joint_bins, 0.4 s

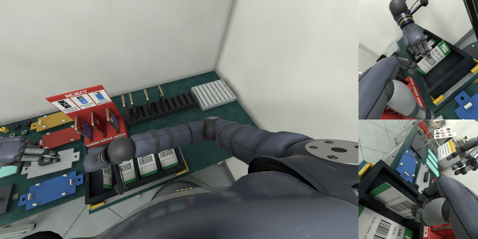R joints 42 0 -83 105 25 -61 5, 320 228 131, 25 14 -96, 3 99 15, 0, tips 16 42 123, 17 53 125, 7 45 63, -10 43 56, -22 41 51. L joints 55 89 -70 97 136 -77 -102, 366 399 212, 1 -18 -98, 12 98 -17, 90, tips 15 6 124, 24 -100 125, 6 -99 125, -10 -40 66, -22 -39 60. Torso joints 777. Base. Camera 115 -20 673, 50 -15 -85, -29 -96 0

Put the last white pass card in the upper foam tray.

126 123 126 119 125 132 127 0 126 120 130 127 137 131 128 128 128 128 128 128 128 128 128 128 128 128 128 128 128 128 239 128 128 128 128 128 128 128 128 128 128 128 128 128 128 128 128 128 128 128
